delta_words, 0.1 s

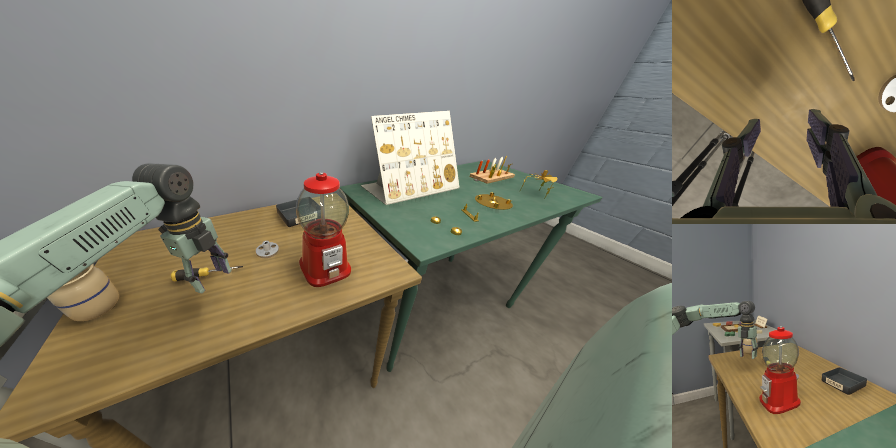R -309 410 392, 4 100 0, 37 -2 93, 60. Base. Camera 521, 0 55 84, 100 0 0

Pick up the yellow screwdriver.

R left 46 down 8 away 7 ccw 10
